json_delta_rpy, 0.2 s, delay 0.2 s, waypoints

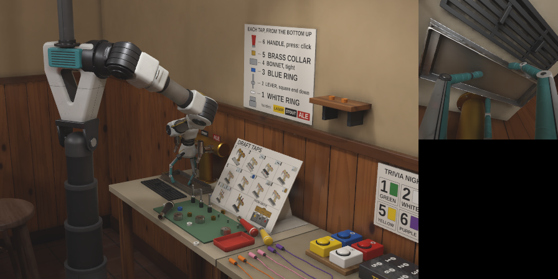R 627 -119 23, 18 15 -97, 50 84 22, 87, tips 0 -22 198, 54 30 199, -57 32 199. Base. Camera -1596 -1310 882, 87 42 -25, 43 -90 0

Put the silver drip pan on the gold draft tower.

{"arm": {"position": {"x": -8.5, "y": -4.2, "z": 13.3}, "rotation": {"roll": 0.3, "pitch": 0.1, "yaw": -0.3}, "grip": 0.49, "thumb": {"thumb_x": 0.0, "thumb_y": -1.7, "thumb_z": 0.3}, "index": {"index_x": -1.0, "index_y": 0.1, "index_z": -0.1}, "middle": {"middle_x": 2.4, "middle_y": 0.3, "middle_z": 0.0}}, "base": {"forward": 0.0, "left": -0.5, "turn_left": 0.0}}
